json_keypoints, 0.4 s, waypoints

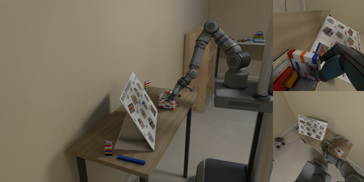R 451 130 74, 67 -6 -74, 11 99 2, 5, tips 13 26 104, 13 50 105, 5 38 53. Base. Camera 225 1447 654, 29 -88 -37, -95 -30 -3
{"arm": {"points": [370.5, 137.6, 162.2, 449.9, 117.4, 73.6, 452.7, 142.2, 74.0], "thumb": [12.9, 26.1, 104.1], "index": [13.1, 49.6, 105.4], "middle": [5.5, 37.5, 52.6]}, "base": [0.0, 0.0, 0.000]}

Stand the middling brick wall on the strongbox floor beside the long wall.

{"arm": {"points": [372.9, 134.0, 159.6, 453.2, 119.2, 71.1, 454.7, 139.1, 71.4], "thumb": [13.6, 35.8, 100.7], "index": [15.3, 39.3, 102.0], "middle": [5.5, 37.5, 52.5]}, "base": [0.0, -0.2, 0.000]}
